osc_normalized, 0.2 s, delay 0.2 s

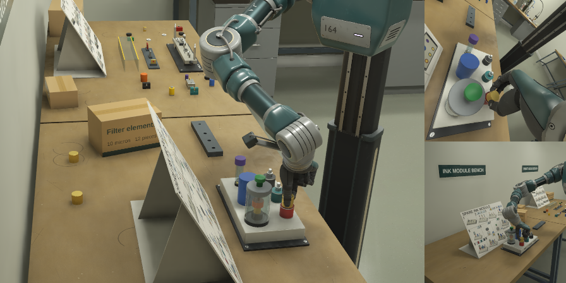R 405 75 86, 1 -1 -100, -91 -41 0, 17, tips 14 31 124, 24 64 125, 6 64 125, -10 43 56, -22 42 51. Base. Camera 1503 671 803, -72 -54 -43, -61 79 5

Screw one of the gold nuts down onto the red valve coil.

[-0.004, -0.005, -0.001, 0.001, -0.001, 0.480, 0.53, -0.002, -0.014, 0.000, 0.001, 0.019, 0.001, 0.000, 0.011, -0.001, 0.000, 0.000, 0.000, 0.000, 0.000, 0.000, 0.000, 0.000, 0.000]
